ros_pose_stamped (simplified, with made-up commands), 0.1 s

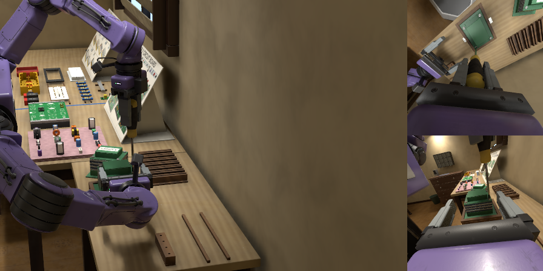R 378 -99 923, 2 100 0, 100 -2 1, 94. L 416 -27 1039, 1 1 -100, 71 71 2, 33. Base. Camera 120 -1618 1591, 28 90 -35, 96 -29 2
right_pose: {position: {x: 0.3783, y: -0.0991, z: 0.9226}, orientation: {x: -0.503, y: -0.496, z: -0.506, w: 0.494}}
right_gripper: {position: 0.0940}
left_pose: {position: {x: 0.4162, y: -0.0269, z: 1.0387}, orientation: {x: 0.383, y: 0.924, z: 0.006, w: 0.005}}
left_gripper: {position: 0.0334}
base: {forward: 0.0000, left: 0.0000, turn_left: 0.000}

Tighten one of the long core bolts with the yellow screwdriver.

right_pose: {position: {x: 0.3795, y: -0.0990, z: 0.9220}, orientation: {x: -0.503, y: -0.496, z: -0.506, w: 0.495}}
left_pose: {position: {x: 0.4161, y: -0.0257, z: 1.0317}, orientation: {x: 0.506, y: 0.863, z: -0.001, w: -0.001}}
left_gripper: {position: 0.0000}
base: {forward: 0.0000, left: -0.0001, turn_left: 0.000}
